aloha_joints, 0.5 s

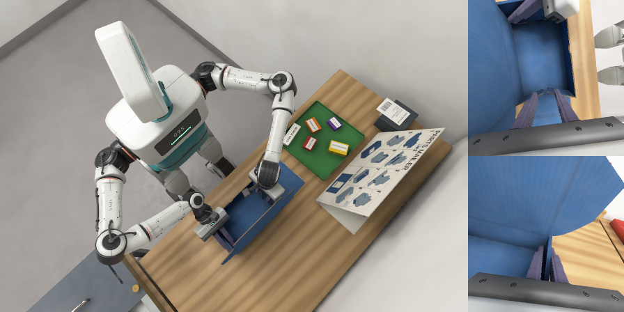R joints 107 33 -124 125 -145 76 106, 541 -159 40, 78 -10 -61, -2 -99 13, 15. L joints 108 23 -103 86 -71 82 -31, 490 73 82, 0 -7 -100, -100 3 0, 44. Torso joints 286. Base. Camera 655 -131 1212, -30 20 -93, 72 69 -8
[1.883, 0.399, -1.797, 1.504, -1.238, 1.432, -0.549, 0.35, 1.876, 0.582, -2.169, 2.177, -2.538, 1.330, 1.842, 0.12, 0.286, 0.000, 0.000, 0.000]

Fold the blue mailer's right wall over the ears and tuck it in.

[1.872, 0.395, -1.803, 1.497, -1.238, 1.430, -0.554, 0.35, 1.842, 0.540, -2.205, 2.140, -2.552, 1.337, 1.873, 0.23, 0.285, 0.000, 0.000, 0.000]
